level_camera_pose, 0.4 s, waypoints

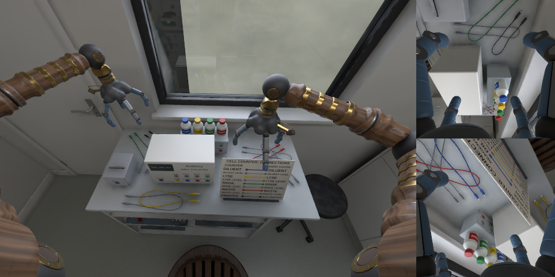R 219 592 473, 0 100 0, -100 0 -4, 170, tips 0 -95 179, 146 0 158, 0 94 179, -146 0 158. L -389 562 630, 15 99 -1, -67 11 73, 170, tips 0 95 179, 94 0 179, 0 -94 179, -94 0 179. Base. Head 0 50. Camera 1742, 0 77 64, 100 0 0
R555648368500600500400500496170t500500500i500500500m500500500r500500500 L403640408515599499433511573170t500500500i500500500m500500500r500500500 B500500500 E500500

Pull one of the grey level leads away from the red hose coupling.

R580656373500600500400500500144t500510500m500482500 L410645413532595499436523573144t500489500i482500500m500518500r518500500
